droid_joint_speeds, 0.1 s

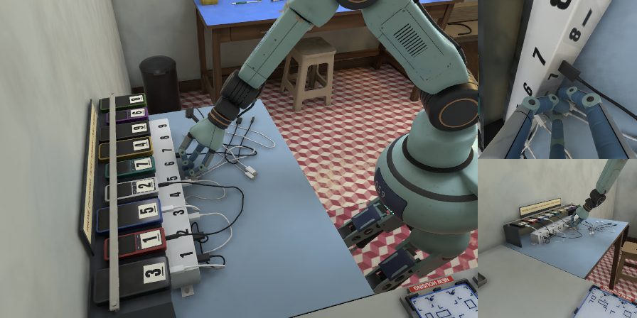R joints 20 30 107 98 23 70, 581 -138 28, 63 13 -77, -78 6 -63, 9, tips 0 12 127, 9 5 147, -13 8 147. Torso joints 203. Base. Camera 615 573 672, -18 -73 -66, -97 25 0

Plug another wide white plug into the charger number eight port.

[-0.10, 0.04, -0.02, 0.43, -0.17, -0.34, 0.93, 0.000, 0.002, 0.014, 0.000, 0.000, 0.000, 0.000, 0.000, 0.000, 0.000, 0.000, 0.000, 0.00]
